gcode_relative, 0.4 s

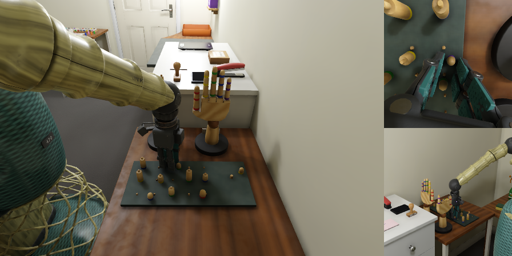R 613 -60 37, 1 0 -100, 30 96 0, 24. Base. Camera 674 -525 506, 2 81 -58, 100 -1 2

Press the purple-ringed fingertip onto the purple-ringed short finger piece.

G91 G1 X0.2 Y-0.4 Z-0.6 A0.0 B0.0 C0.0 S0.4
